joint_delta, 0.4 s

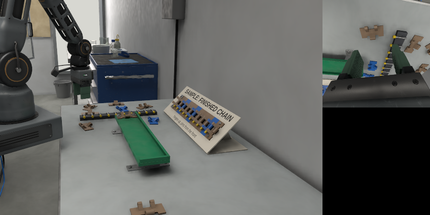R joints -8 8 138 0 34 19, 353 45 143, 0 0 -100, 18 98 0, 62. Torso joints 584. Base. Camera -300 -1019 459, 70 65 -29, 69 -72 2

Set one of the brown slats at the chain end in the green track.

R522661507498330512500 B500500500
